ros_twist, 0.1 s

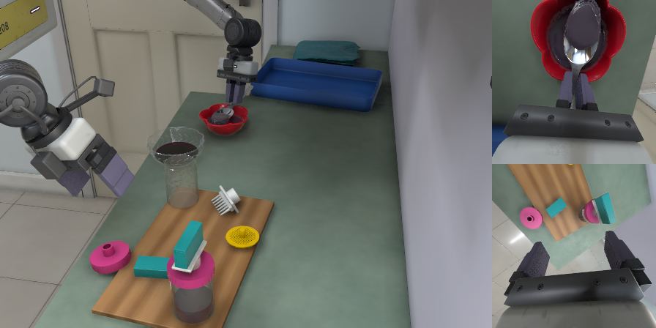R 406 -384 247, 42 21 -88, 87 -37 33, 94. L 464 310 67, -9 -30 -95, -96 26 1, 10. Base. Camera 745 -1005 690, -16 84 -53, 98 18 -1

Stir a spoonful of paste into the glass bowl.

right_twist: {linear: {x: 0.000, y: 0.000, z: 0.000}, angular: {x: 0.00, y: 0.00, z: 0.00}}
right_gripper: {position: 0.094}
left_twist: {linear: {x: 0.002, y: 0.011, z: 0.033}, angular: {x: -0.12, y: -0.04, z: 0.01}}
left_gripper: {position: 0.000}
cmd_vel: {linear: {x: 0.000, y: 0.000}, angular: {z: 0.00}}
